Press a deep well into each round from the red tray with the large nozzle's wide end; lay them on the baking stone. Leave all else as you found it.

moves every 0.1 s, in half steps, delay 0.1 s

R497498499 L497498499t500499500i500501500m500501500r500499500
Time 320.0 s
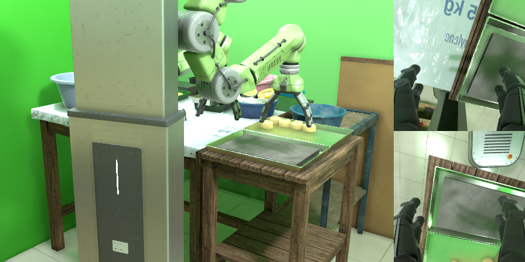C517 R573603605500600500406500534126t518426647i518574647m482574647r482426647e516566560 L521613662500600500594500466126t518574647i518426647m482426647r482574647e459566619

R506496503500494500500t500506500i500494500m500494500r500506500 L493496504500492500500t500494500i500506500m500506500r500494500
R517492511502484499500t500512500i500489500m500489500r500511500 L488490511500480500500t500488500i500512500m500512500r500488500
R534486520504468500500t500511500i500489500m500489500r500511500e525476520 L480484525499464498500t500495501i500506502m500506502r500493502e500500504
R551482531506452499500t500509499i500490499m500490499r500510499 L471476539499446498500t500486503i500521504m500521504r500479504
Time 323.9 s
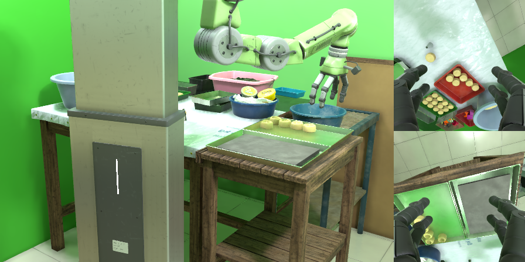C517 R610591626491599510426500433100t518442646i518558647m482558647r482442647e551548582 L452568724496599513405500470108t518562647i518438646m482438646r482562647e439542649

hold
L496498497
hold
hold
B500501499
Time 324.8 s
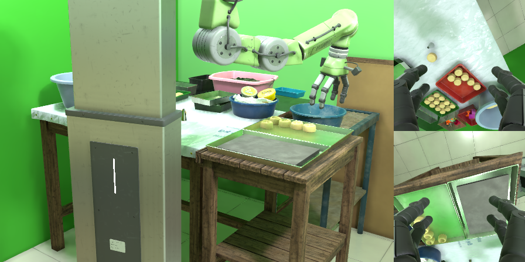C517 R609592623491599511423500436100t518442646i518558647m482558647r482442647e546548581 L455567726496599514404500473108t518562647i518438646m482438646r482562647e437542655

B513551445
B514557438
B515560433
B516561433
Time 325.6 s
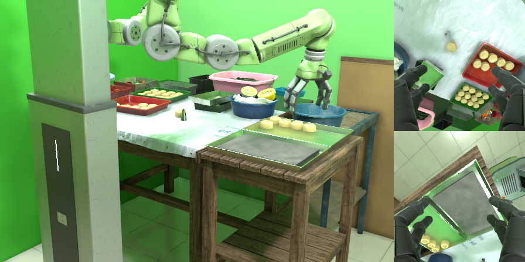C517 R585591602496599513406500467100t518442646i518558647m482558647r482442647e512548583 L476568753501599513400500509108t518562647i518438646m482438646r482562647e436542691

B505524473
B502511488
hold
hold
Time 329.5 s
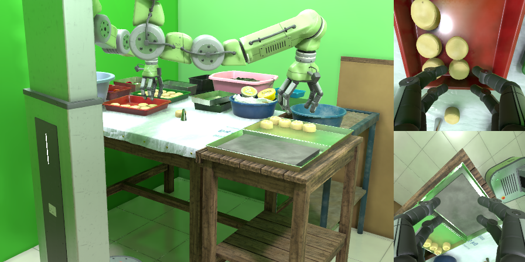C517 R580591598496599513404500473062t518461647i518539646m482539646r482461646e508548584 L449623777500600498548501588043t518530647i518471647m482471647r482529647e422552705

L500524500491500505500i500497500m500497500
L499532498488500507500
L499534498489500506500
R497498499 L501532497495500503500
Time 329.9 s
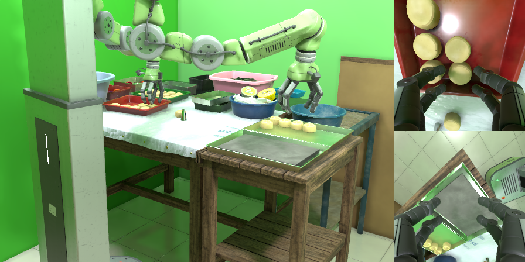C517 R580591598496599513404500473062t518461647i518539646m482539646r482461646e508548584 L449629777496599491547510588047t518531647i518469647m482469647r482531647e425548712

L499528498t500494500i500506500m500506500r500494500
L498524496t500489500i500511500m500511500r500490500
L498516496t500498500i500502500m500502500r500498500
Lt500498500i500501500m500501500r500499500
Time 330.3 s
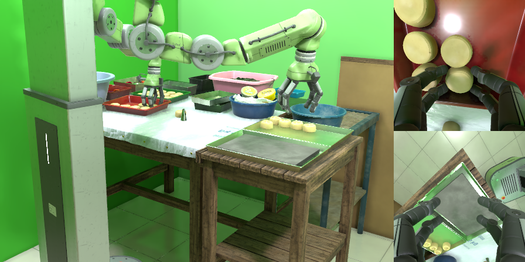C517 R580591598496599513404500473062t518461646i518539646m482539646r482461646e507548584 L449634777495599490547511587034t518525647i518475647m482474647r482526647e426548714

L499502498t500497500i500504500m500504500r500496500
Lt500496499i500504499m500504499r500496499
hold
Lt500498499i500502499m500503499r500498499
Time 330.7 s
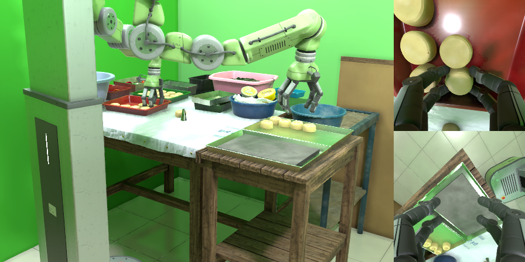C517 R580591598496599513404500473062t518461647i518539646m482539646r482461646e507548584 L450635777495599491547510587028t518522646i518477646m482477647r482523646e426548714

Lm500502500
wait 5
L497492499
L497478499
L499464498
L498454496
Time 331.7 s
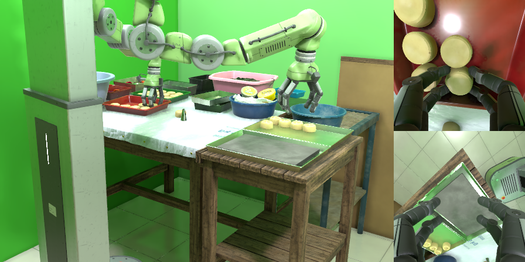C517 R580591599496599513404500473062t518461647i518539646m482539646r482461646e507548584 L449632777495599491547510587028t518522646i518477646m482478647r482523646e425549713

L498454496
L499460498
L499474498
L499488498
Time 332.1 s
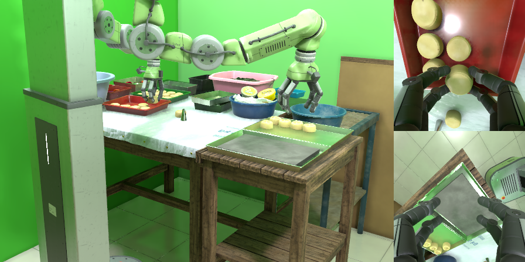C517 R580591598496599513404500473062t518461647i518539646m482539646r482461646e507548584 L449623777495599491547510587028t518522646i518478646m482478647r482523646e425548711

hold
hold
L506490485
L515482469
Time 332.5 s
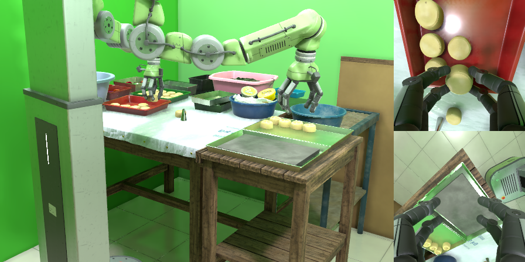C517 R580591599496599513404500473062t518461647i518539646m482539646r482461646e507548584 L450622776495599491547510587028t518522646i518478646m482478647r482523646e425548710

L529480445500498500500
L539484430500494500500
L538490436500482500500
L529496450500468500500
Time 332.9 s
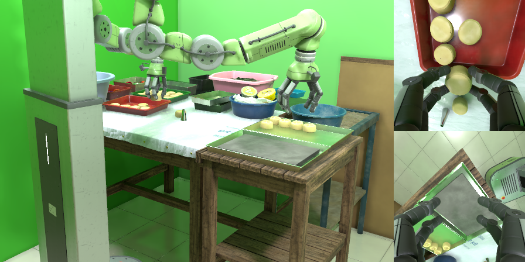C517 R580591598496599513404500473062t518461646i518539646m482539646r482461646e507548584 L456619765496600491544510589028t518522646i518478646m482478647r482523646e426553700

L527498453500462500500
L531498444501462502500
L541498429501462502500
L548498417503462501500
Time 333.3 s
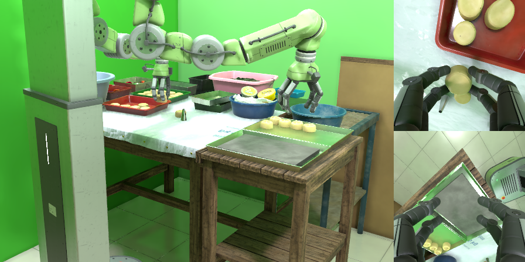C517 R580591599496599513404500473062t518461647i518539646m482539646r482461646e507548585 L463619754497600492518508598028t518522646i518478646m482478647r482523646e426557690

L552498407502462499500
L554498404500464500500
L555498406501464502500
L556500407501462502500
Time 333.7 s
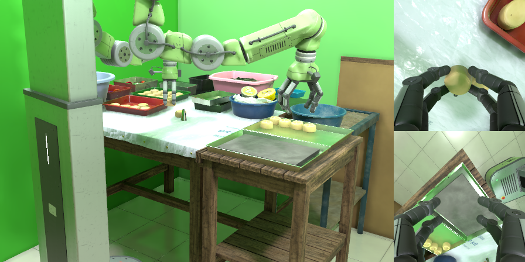C517 R580591598496599513404500473062t518461646i518539646m482539646r482461646e507548584 L475618734499600494491506599028t518522646i518478646m482478647r482523646e425563678

L553500407502462499500
L553498407502462499500
L555498406500462500500
L555500406500462500500
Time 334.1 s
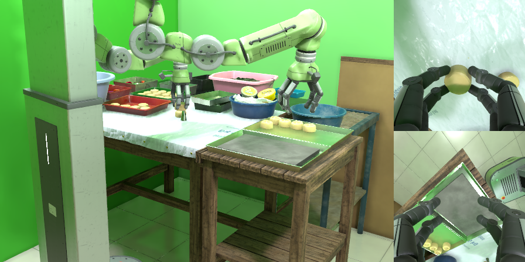C517 R580591598496599513404500473062t518461647i518539646m482539646r482461646e507548585 L489618711500600496460504591028t518522646i518478646m482478647r482523646e426566670

L553498409502462499500
L549500416502462499500
L543500428502462499500
L533502440502464499500
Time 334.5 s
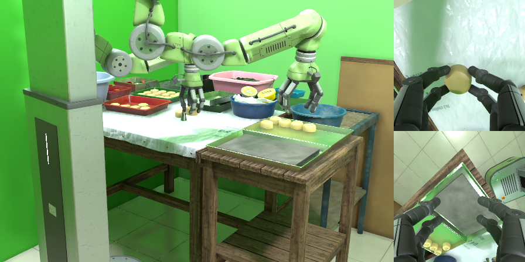C517 R580591598496599513404500473062t518461647i518539646m482539646r482461646e507548585 L498618695500600498439502579028t518522646i518478646m482478647r482523646e429568664

L526502452500464500500
L524506457500464500500
L532516446500476500500
L538528433499490498500
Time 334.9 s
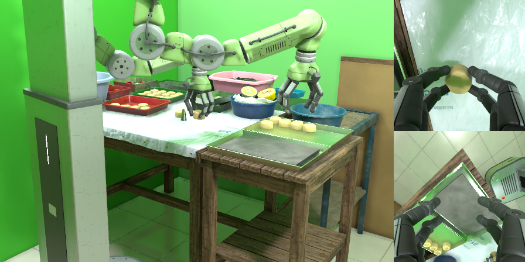C517 R580591598496599513404500473062t518461647i518539646m482539646r482461646e507548585 L505620684500600500420500560028t518522646i518478646m482478647r482523646e433569662

L533542443
L520550462
L508548482
L500540496i500501500r500499500
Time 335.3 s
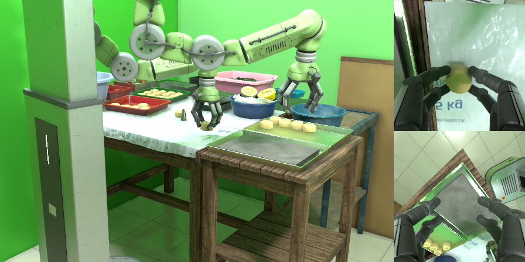C517 R580591598496599513404500473062t518461647i518539646m482539646r482461646e507548585 L512631673500600499419500558028t518522646i518478646m482478647r482523646e436571659

L496532502t500502500i500499500m500498500r500501500
L496528502t500506500i500494500m500494500r500506500
L498516501t500509500i500491500m500491500r500508500
Lt500508500m500492500r500507500
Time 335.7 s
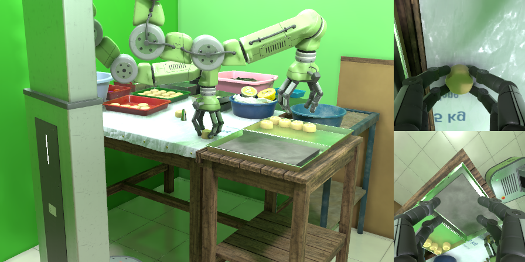C517 R580591598496599513404500473062t518461646i518539646m482539646r482461646e507548585 L512636673500600499419501559034t518525646i518475646m482475646r482525646e435572660

Lm500493500r500506500
Lm500495500r500505501
L496498500m500496500
L496482500r500504501
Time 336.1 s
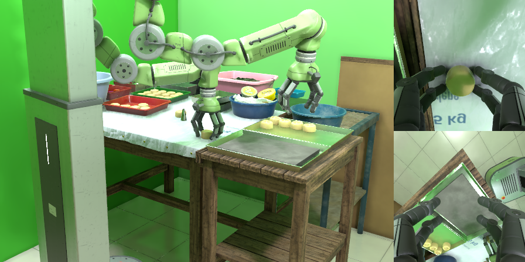C517 R580591598496599513404500473062t518461646i518539646m482539646r482461646e507548585 L512636673501600499419501559047t518532646i518469646m482467646r482531646e435572659

L495462503m500501500r500503501
L486442519r500499500
L472434541
L455446564
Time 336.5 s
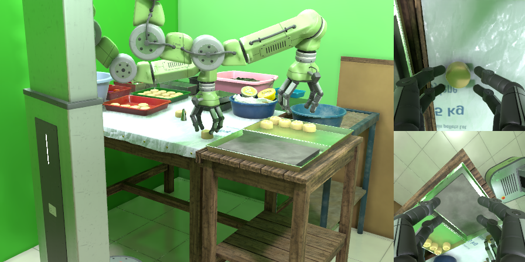C517 R580591598496599513404500473062t518461646i518539646m482539646r482461646e507548585 L510627676501600499419501559047t518532646i518469646m482467646r482533647e433571660

L442464582501500502500m500501500
L434480591
L433490594
L431496595
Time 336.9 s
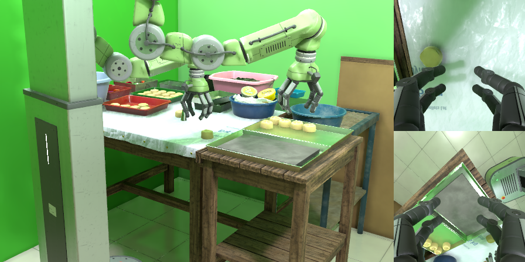C517 R580591598496599513404500473062t518461647i518539646m482539646r482461646e507548585 L498620693501600499419501559047t518532646i518469646m482468646r482532647e426571664

Re501502502 L431498595e479490521
L434498596
L433500594
L431500595
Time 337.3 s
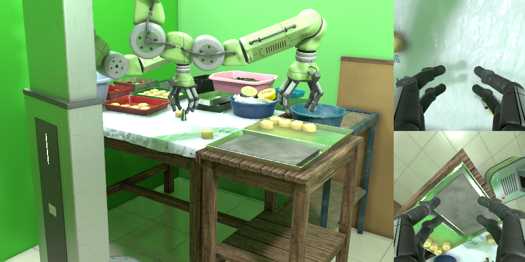C517 R580591598496599513404500473062t518461647i518539646m482539646r482461646e508548584 L484620714501600499419501559047t518532646i518469646m482468646r482532647e422569669

L431500595
L433500594
L433500594
L433498594
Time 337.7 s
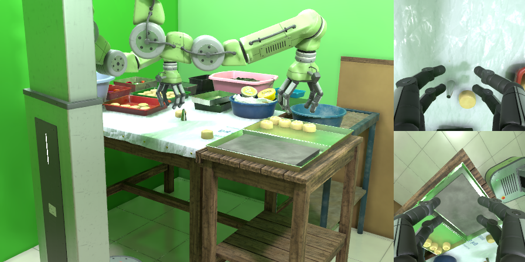C517 R580591598496599513404500473062t518461646i518539646m482539646r482461646e508548584 L470620734501600499419501559047t518532646i518469646m482468646r482532647e421568677

L433498594
L433498594
L433498594503498501500
L433498594
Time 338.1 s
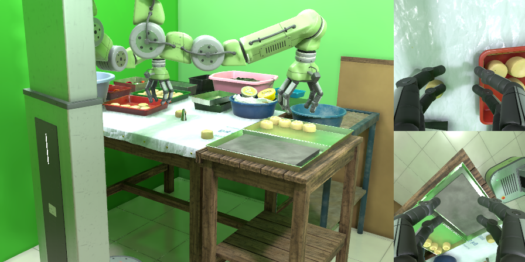C517 R580591598496599513404500473062t518461647i518539646m482539646r482461646e507548584 L456620754501600499419501559047t518532646i518469646m482468646r482532647e420564688

L435498593
L437498589
L442498580
L456498561
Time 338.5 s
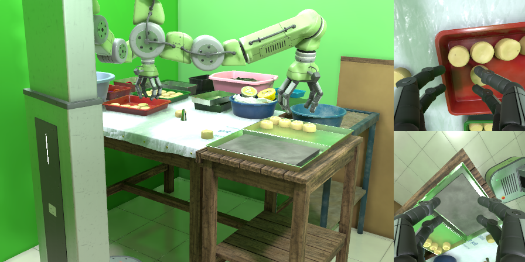C517 R580591598496599513404500473062t518461646i518539646m482539646r482461646e507548584 L443620774501600499419501558047t518532646i518469646m482468646r482532647e418558703

L471498539
L485498518
hold
hold
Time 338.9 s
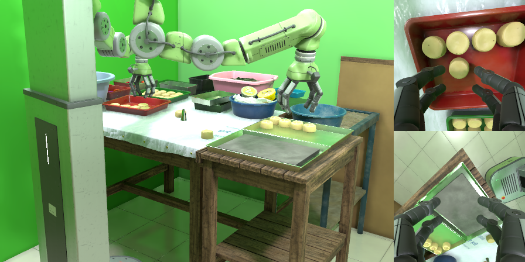C517 R580591599496599513404500473062t518461646i518539646m482539646r482461646e507548584 L437620781500600499419501558047t518532646i518469646m482468646r482532647e417555707

hold
L500498500
L500498500
L499504498e503512501
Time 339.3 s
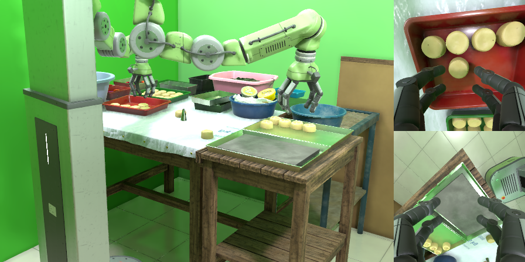C517 R580591598496599513404500473062t518461647i518539646m482539646r482461646e507548584 L438620781500600500419500558047t518532646i518469646m482468646r482532647e417555707

L501518497500502500500
L501532497
L501538497500502500500
L500540496500502500500
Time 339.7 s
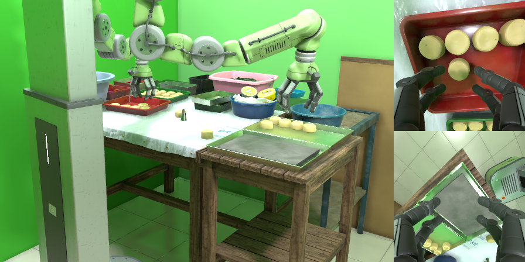C517 R580591598496599513404500473062t518461646i518539646m482539646r482461646e508549585 L438625781500600500419500559047t518532646i518469646m482468646r482532647e417558707

L501534497
L499528498t500495500i500505500m500505500r500494500
L498524496t500489500i500510500m500511500r500489500
L499516498t500499500i500501500m500502500r500498500
